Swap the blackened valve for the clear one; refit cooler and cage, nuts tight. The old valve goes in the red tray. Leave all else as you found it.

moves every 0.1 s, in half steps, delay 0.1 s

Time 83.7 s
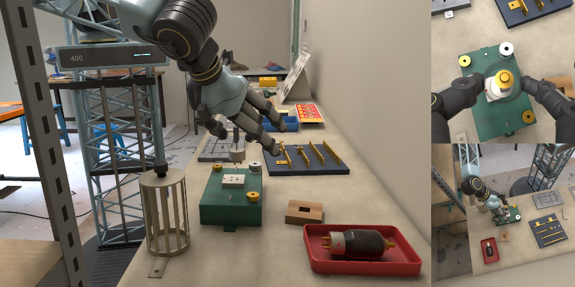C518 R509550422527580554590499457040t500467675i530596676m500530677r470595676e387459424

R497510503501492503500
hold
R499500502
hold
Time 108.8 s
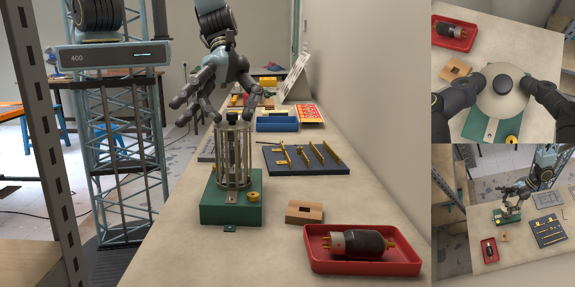C518 R509536424506569428401499490042t500466676i530623658m500532678r470612667e458381483

R505482470534494473500i500502498e429462498
R503488465538492466500i500503497r500506495e430468496
R506488468541490465500i500505496r500505496e430478484
R505492466543488472500r500505496e433492468
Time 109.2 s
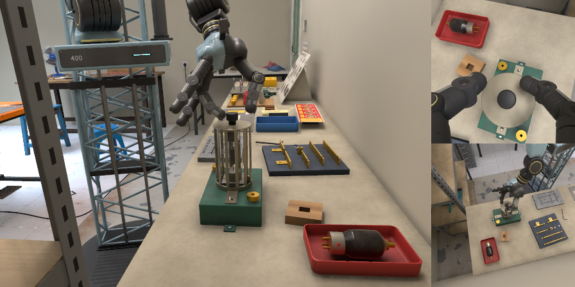C518 R511533419524581446403520488042t500467676i530621660m500532678r470616664e444375482

R505494459544484481500
R510496457543480482500i500501499r500505496
R513500460539480489500r500505496e489526461
R510510463535482501500e530534472
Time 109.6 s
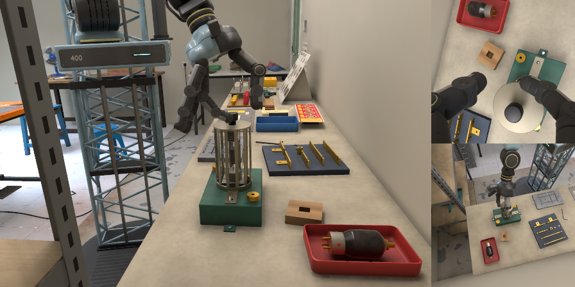C518 R513532412540588475408538486042t500467676i530625657m500532678r470621660e437377475

R512518468532484510500e547542471
R514520469530484512500e536550459
R509528465529484514500e533560450
R508550469525486521500e553576452
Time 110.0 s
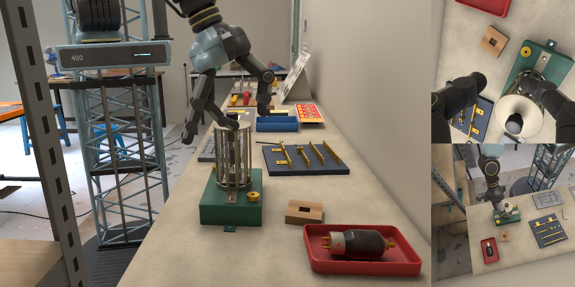C518 R516536405536593501408536484042t500467676i530625657m500532678r470625657e445388467

R513572473523488526500
R517588478520490529500
R512594483512494533500
R509596492505496535500
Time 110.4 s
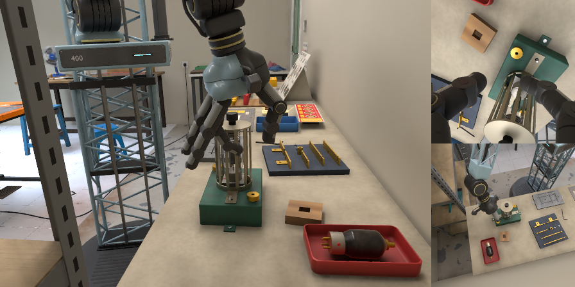C518 R517551400517597519404520481042t500467676i530625657m500532678r470625657e462408459

R507584504500498532500
R503564509496500524500
R499532508496500513500
R499508504
